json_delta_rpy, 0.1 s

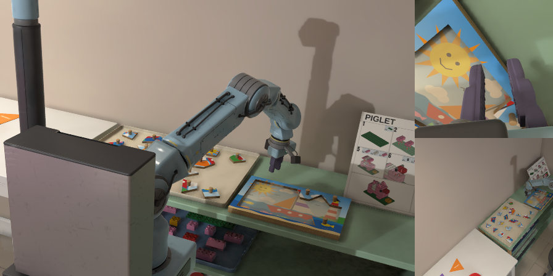R 707 -164 69, 4 11 -99, 92 -40 0, 22. Base. Camera -909 -512 859, 86 32 -39, 37 -93 7

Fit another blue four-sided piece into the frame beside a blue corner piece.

{"arm": {"position": {"x": 11.3, "y": 24.2, "z": 0.0}, "rotation": {"roll": 1.1, "pitch": -0.8, "yaw": -6.1}}}
